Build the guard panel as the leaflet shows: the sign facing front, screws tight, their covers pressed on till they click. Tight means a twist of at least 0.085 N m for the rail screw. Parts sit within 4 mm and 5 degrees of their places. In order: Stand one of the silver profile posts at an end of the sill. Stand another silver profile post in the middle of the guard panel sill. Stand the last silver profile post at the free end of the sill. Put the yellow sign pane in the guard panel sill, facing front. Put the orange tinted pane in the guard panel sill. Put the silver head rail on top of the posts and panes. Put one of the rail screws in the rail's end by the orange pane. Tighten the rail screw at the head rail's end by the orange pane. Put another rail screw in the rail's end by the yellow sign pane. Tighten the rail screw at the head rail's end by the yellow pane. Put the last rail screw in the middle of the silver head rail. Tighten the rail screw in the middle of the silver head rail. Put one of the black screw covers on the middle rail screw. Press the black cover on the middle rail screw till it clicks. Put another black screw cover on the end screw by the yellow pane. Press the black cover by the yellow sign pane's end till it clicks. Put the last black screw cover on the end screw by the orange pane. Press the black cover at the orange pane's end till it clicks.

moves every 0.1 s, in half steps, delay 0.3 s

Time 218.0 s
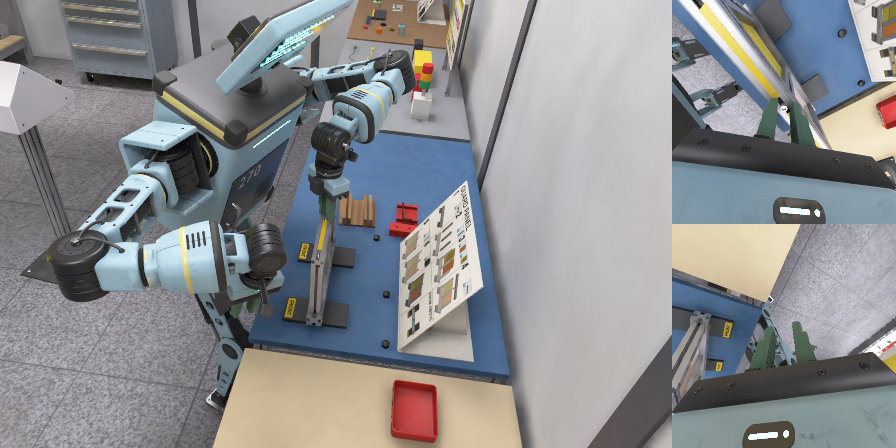C539 R465708431474595514418485445024e404657410 L508701507500600500557500418018e549629571

L500500500499512498500
L500500500500552500500e504504503
L500500500500594500500
L500500500500614500500
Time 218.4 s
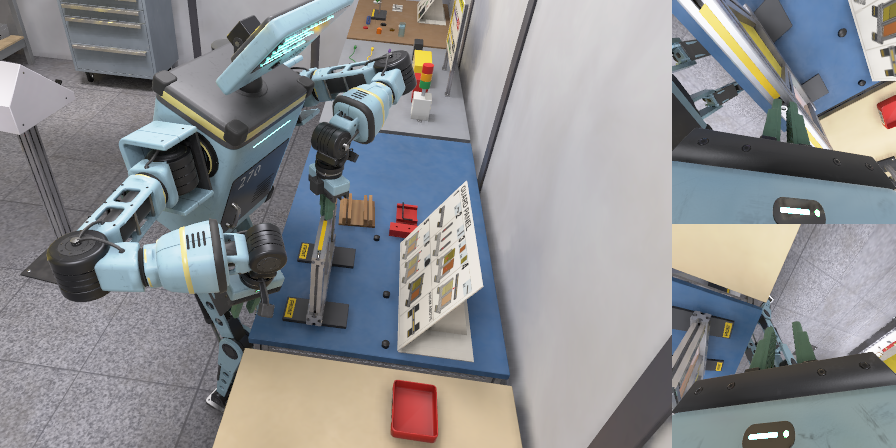C539 R465708431474595514418485445024e404657410 L508701507500600500555500417009e549629571

L500500500500618500500
L502500499500618500500e508526498
L500500500500620500500
L500500500500620500500
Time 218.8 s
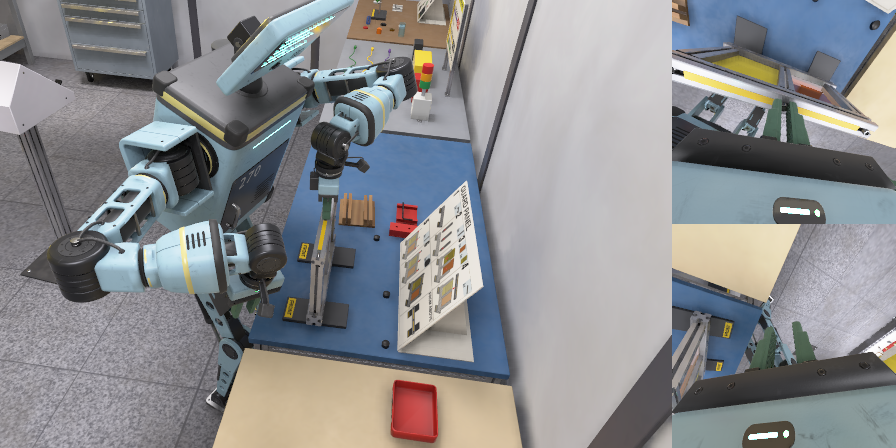C539 R465708431474595514418485445024e404657410 L508701507500600500490500401009e550633571

L500500500500620500500e506522499
L500500500502618499500
L500500500502618499500
L500500500500618500500e504518498
